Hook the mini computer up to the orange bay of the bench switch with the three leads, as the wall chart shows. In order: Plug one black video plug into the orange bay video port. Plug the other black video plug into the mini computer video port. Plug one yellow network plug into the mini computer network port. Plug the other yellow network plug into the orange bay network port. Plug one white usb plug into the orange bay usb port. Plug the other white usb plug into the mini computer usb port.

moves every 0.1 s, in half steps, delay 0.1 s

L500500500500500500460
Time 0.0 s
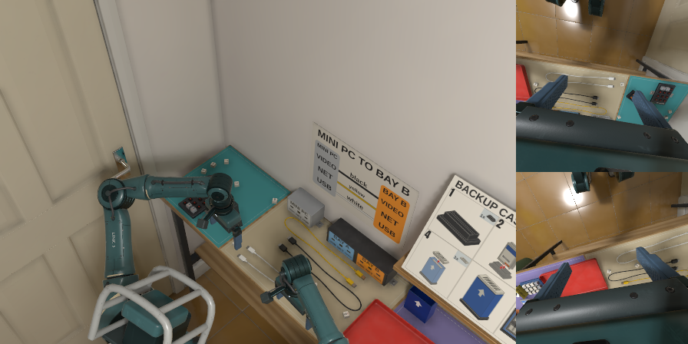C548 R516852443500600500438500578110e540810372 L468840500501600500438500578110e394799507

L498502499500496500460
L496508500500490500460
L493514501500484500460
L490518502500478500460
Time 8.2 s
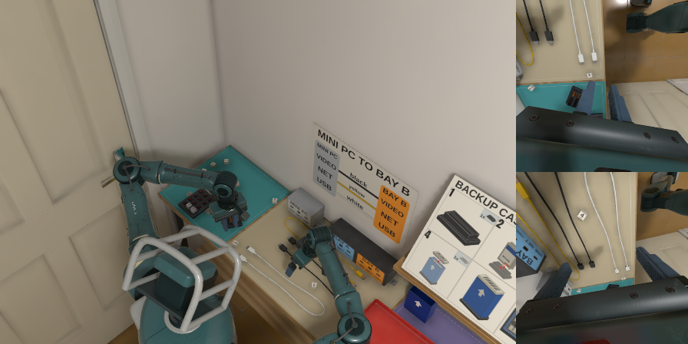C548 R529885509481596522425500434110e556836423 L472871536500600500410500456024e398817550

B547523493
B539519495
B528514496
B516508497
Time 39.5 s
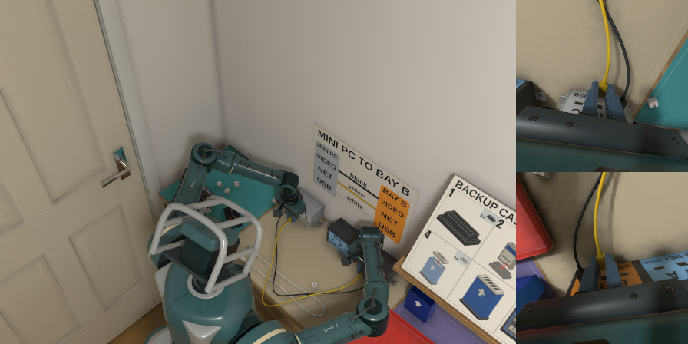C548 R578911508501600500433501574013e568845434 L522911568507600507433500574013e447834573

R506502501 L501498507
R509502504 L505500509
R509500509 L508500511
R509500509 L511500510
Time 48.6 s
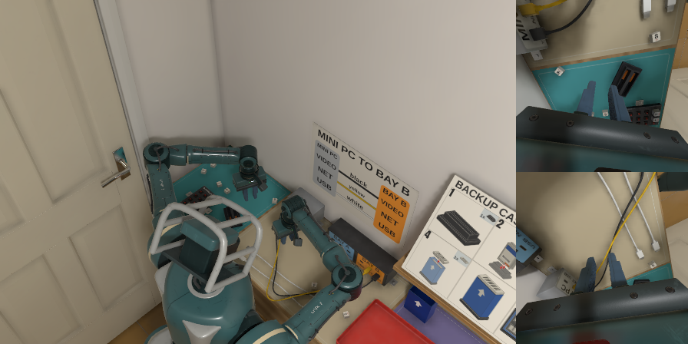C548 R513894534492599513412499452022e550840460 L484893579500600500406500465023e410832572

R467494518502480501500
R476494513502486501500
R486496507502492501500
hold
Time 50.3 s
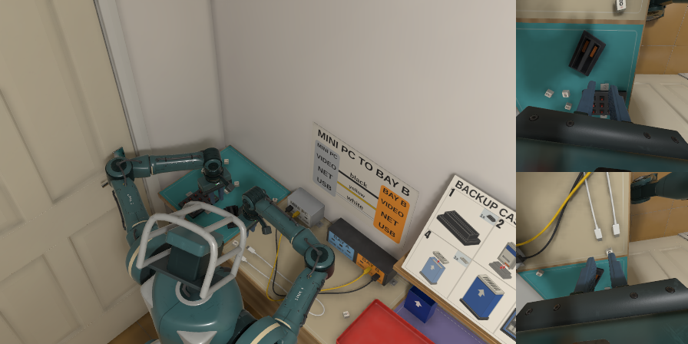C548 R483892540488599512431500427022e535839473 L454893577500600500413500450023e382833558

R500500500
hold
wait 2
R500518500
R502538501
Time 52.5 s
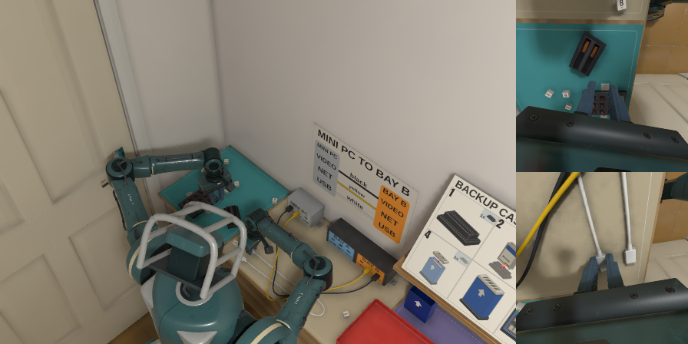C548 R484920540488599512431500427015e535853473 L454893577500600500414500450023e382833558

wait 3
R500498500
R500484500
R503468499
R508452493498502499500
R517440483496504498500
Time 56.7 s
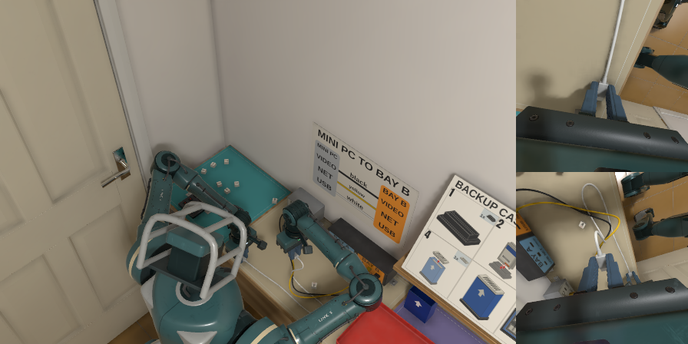C548 R520874504500600500418500443015e562827442 L476920531500600500431500427015e417834565

hold
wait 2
R501494498500506500500 L500486500
R500484496500510500500 L500470500500502500500
R501474494502514501500 L502454501500510500500
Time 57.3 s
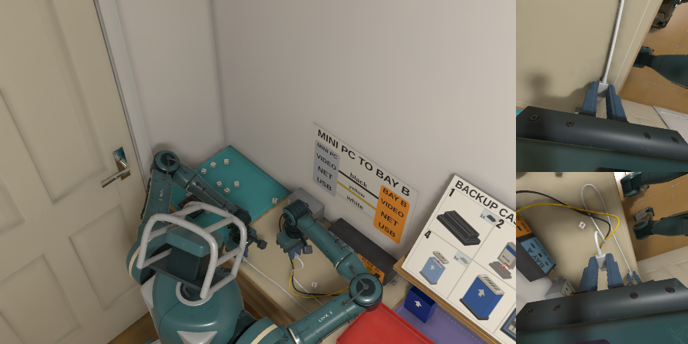C548 R520873503500600500416500446015e562826442 L476917531500600500431500428015e416833565

R499468493503520499500e501478489 L502444501500518500500
R500462491503526499500e500470487 L500442500500528500500
R499456488504528500500 L499444502500534500500
R499452488504530500500 L499444502500536500500
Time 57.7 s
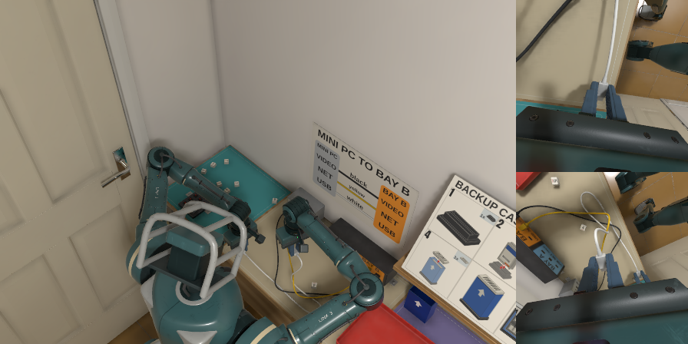C548 R520864501501600503408502461015e562821439 L476905531500600500418500442015e413827564

R501448487503532499500 L500440500500536500500
R501446487503534499500 L500440500500538500500
R500448487504534500500 L500442500500538500500
R502450486504534500500 L500442500500538500500
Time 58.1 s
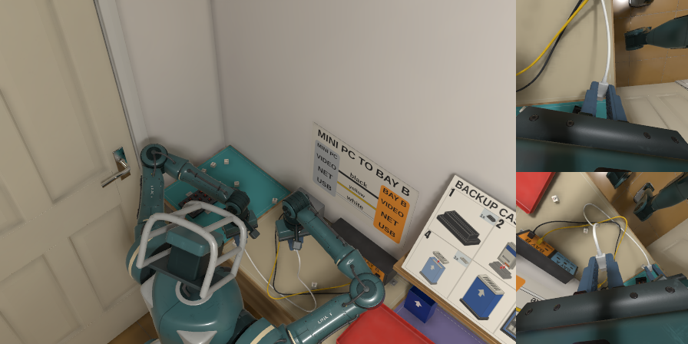C548 R520853499502600505401503485015e561815435 L476892531500600500406500467015e410823562

R503452484504532500500 L502440501499538502500e491472491
R506456483504532500500 L502440501499536502500
R509462480503534499500e495470473 L502442501500536500500
R510466478503534499500 L503442499500538500500
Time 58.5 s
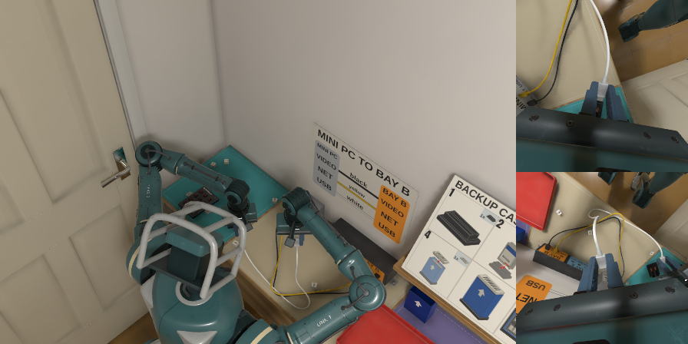C548 R521844495504600508401503510015e560809431 L476879531500600500400500494015e408818561

R514472475504534500500 L503442499500538500500
R518480471504534500500 L505442498500538500500
R523486469504534500500 L507442499500538500500
R525492465503534499500 L510444498500538500500
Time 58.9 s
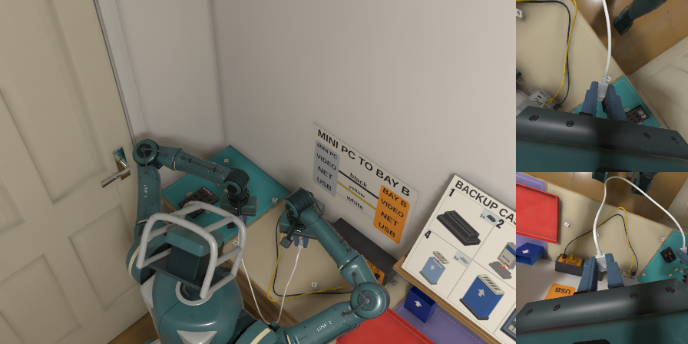C548 R524839489506599510406502535015e561806423 L477867531500600500403500523015e408815559

R529498463503534499500 L511446496500538500500
R533506462503532499500 L514444493500536500500
R538514465504532500500 L517444492499536502500
R548526474504532500500 L523450493499538502500
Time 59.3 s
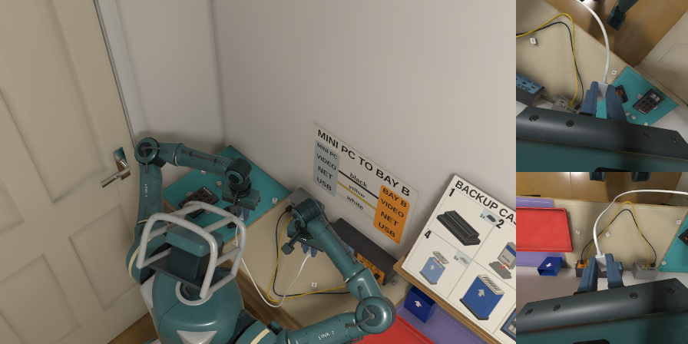C548 R531840481509599511418501557015e563808413 L480854530500600500413500548015e412811558

R553536485503532499500 L530458497500538500500e531480490
R557548500503526499500e513524473 L546476510500536500500e541486493
R559556516503520499500e511524485 L559498525500532500500
R555562533503512499500 L568530538500524500500
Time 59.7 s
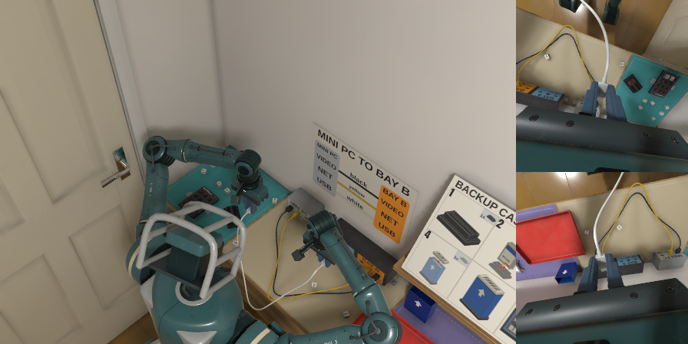C548 R543850480512599511431500572015e566813407 L489849531499600500429500570015e421809557

R552564544500506500500 L568556547501512498500
R550566550500502500500 L564568552501504498500
R546568548 L561572553
R536574541 L561574553e546532501
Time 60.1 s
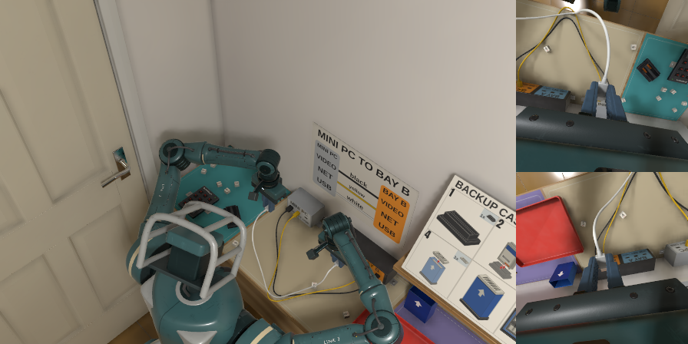C548 R554864490512599510433500574015e569820412 L504862542499600499433500574015e431816558

R527584532 L561576553e547532500
R524594529 L558576551e547536498
R524600529 L555580548
R530598534 L550586543
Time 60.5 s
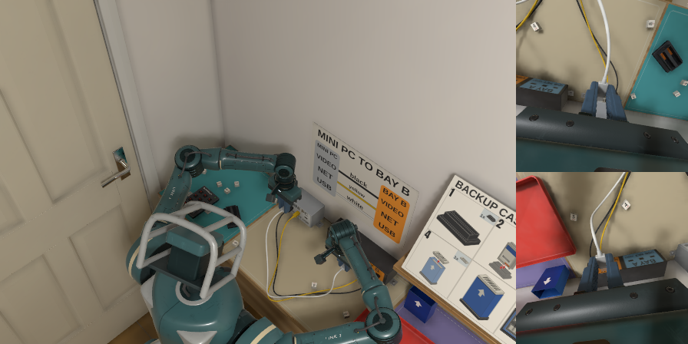C548 R560884497512599510433500574015e571829417 L516878552499600500433500574015e442824557

R535592543e501540536 L546592535
R537582553e496534542 L535596525
R535570556e491532553 L525596516
R525554549e490526546 L519586511
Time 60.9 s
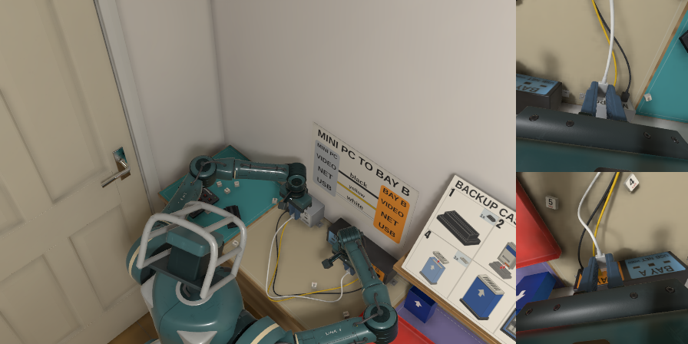C548 R568902507512599510433500574015e570837427 L524898558500600500433500574015e450835556

R515542538 L517570510
R510534527 L514552509
R508528515 L512534508
R506516507 L506518505
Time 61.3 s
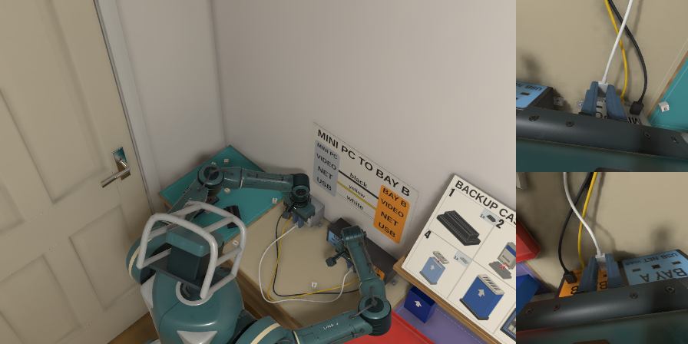C548 R571910513512599511433500574015e568841433 L528910560500600500433500574015e454842554

hold
hold
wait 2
R505500503 L501498507
R508500506 L505498513
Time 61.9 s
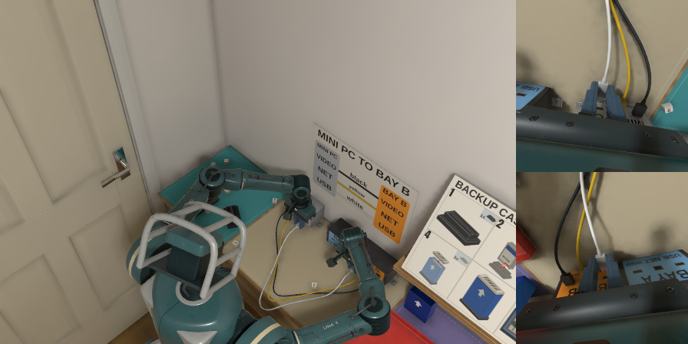C548 R572911513512599511433500574015e568842433 L528911560500600500433500574015e454842554

R510500507502502501500 L507500514
R511500505 L508500511
R511500505 L509500509
R509500509 L510500507
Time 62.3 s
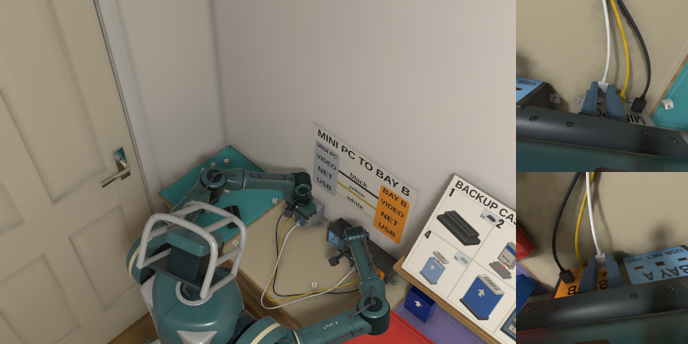C548 R574911514512599511434500575015e568842434 L529910563500600500433500574015e456843553

R509500509 L509500509
R509500509 L509500509
R509500509 L511500510
R511500510 L512500512
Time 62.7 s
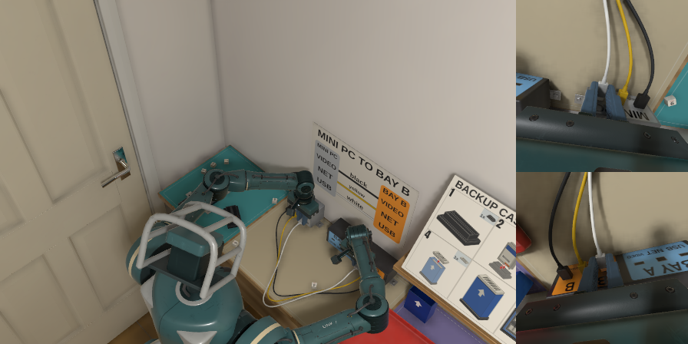C548 R575911516512599511434500575015e567843436 L531910564499600499433500574015e459844551

R514500513 L515500516
R517500515 L517500517
R522502519 L516500514504500497500
R526502521
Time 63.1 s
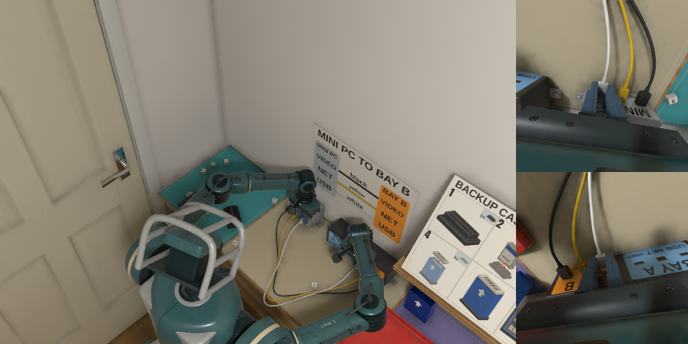C548 R575910516510599509434500575015e566843437 L532910566499600499433500574015e461845549

L506500505
L502500501
R511500505 L498500499
R504500497502500496500 L496500498
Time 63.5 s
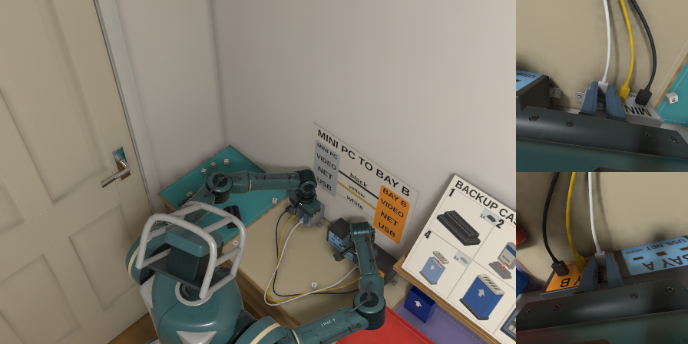C548 R577911518511599511433499574015e566844438 L532910566499600500433500574015e459844551

R500500496
R497500492
hold
hold
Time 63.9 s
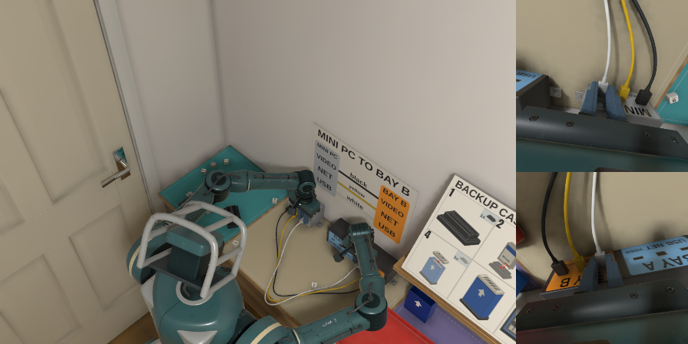C548 R577911518512598512433499574015e567843437 L532911566500600500433500574015e459844551

R500500496 L498500499
R504500497497500501510 L500500500499500502510
hold
L502500501
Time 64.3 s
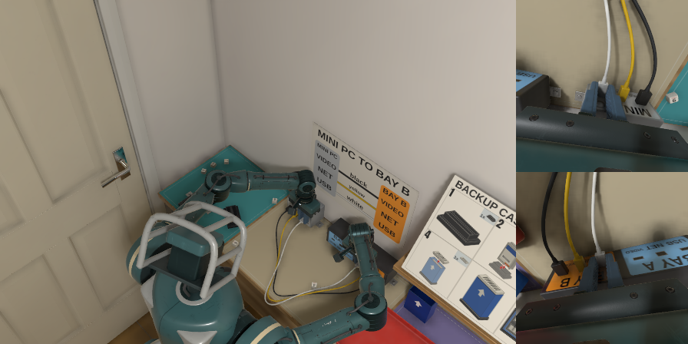C548 R578911518512599512433500574021e567844437 L532910566500600500433500574021e459844551

R502500501
L500500500
hold
R500498500 L500498500e497492501
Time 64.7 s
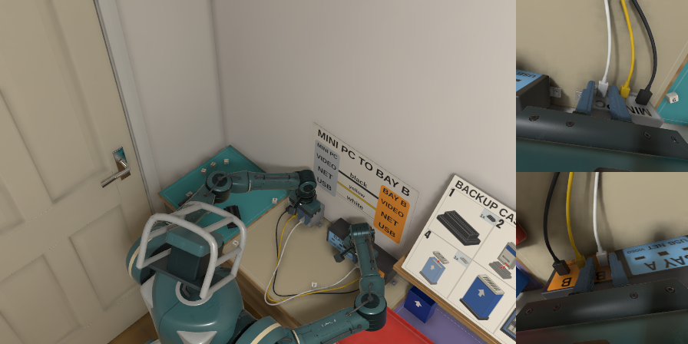C548 R578911518512599511433500574025e567844437 L532910565499600500433500574025e460844550

R495490496 L498488499e496484500
R489480490500502500535 L497474496
R479468479e508476479 L493456492
R467458471 L484442486500500500535
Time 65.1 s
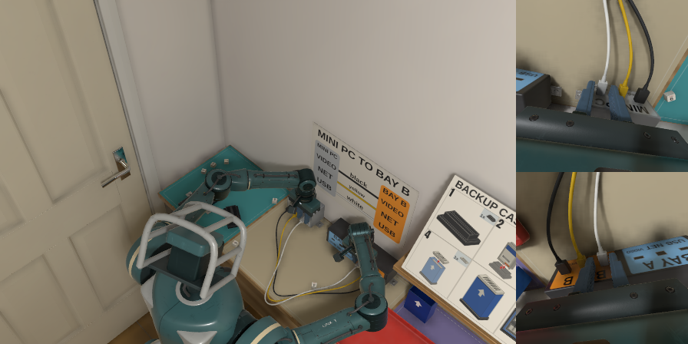C548 R576908516512599511434500575031e568841435 L531907565499600500433500574025e458840551

R452460456 L466438469
R440462443 L449442454
R443444447 L437444442
R449428454e504456458 L432448437
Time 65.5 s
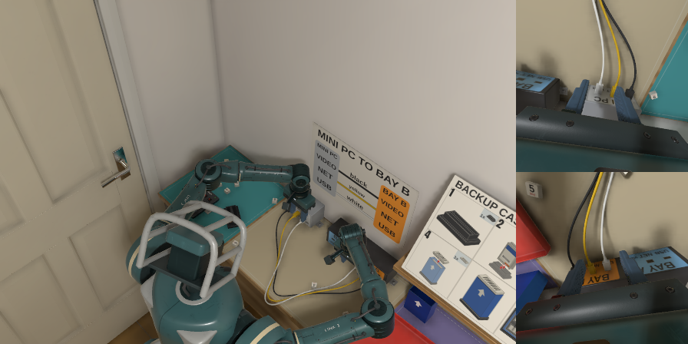C548 R566899506512599511434500575060e570835425 L523894558500600500433499574052e447831557

R452432456 L437454442e442464515
R456448457 L446462450e454470509
R465462466 L459472461e464478505
R474474475 L471480473
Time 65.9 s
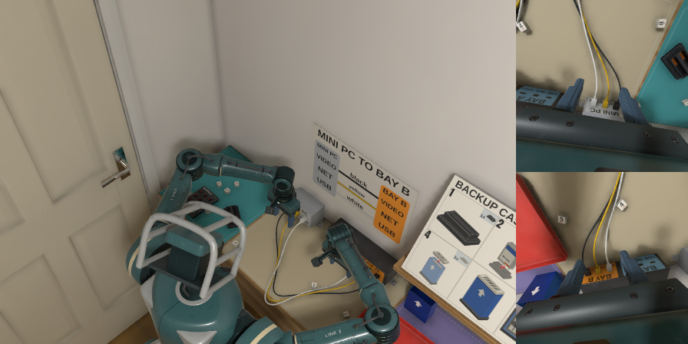C548 R556886497512599511434500575060e570828418 L510885546500600501433500574060e436825560

R486486487 L484490486
hold
R500500500 L500500500
L500500500
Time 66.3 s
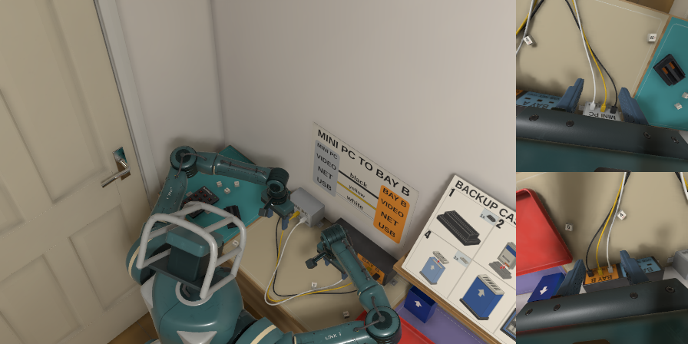C548 R553883495512599511434500575060e570827417 L507883543499600500433499574060e435824560

hold
hold
hold
hold
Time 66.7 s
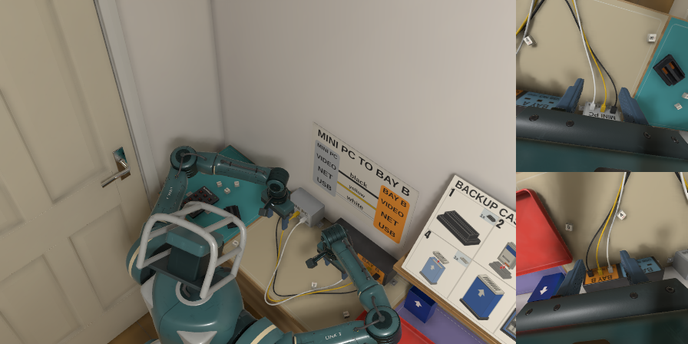C548 R553883495512599511434500575060e570827417 L507883543499600500433499574060e435824560

hold
hold
hold
hold
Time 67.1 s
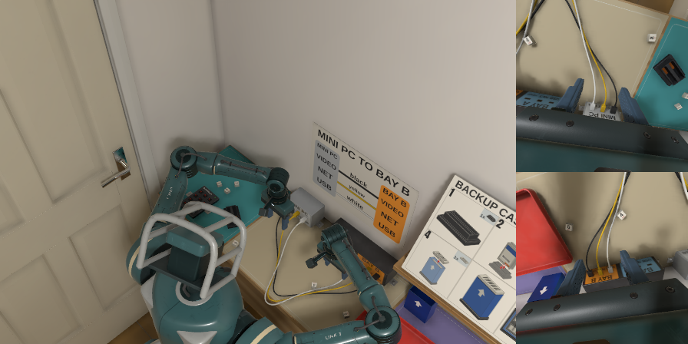C548 R553883495512599511434500575060e570827417 L507883543499600500433499574060e435824560

done
